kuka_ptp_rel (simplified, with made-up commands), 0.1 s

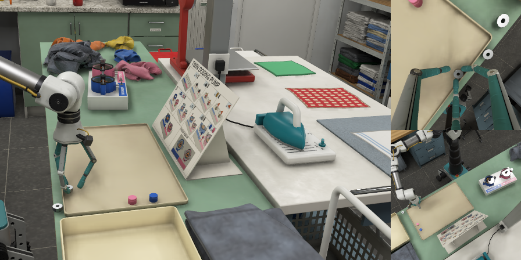R joints 63 101 -89 79 -79 65 -20, 294 -695 24, -1 0 -100, -100 8 1, 34, tips 0 -23 200, 20 11 200, -20 12 200. Torso joints 415. Base. Camera 61 -1924 752, 41 82 -40, 91 -42 7

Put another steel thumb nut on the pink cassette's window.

PTP_REL {A1 -0.05, A2 -0.11, A3 0.01, A4 0.02, A5 -0.04, A6 -0.06, A7 0.13}
GRIP(33.7)
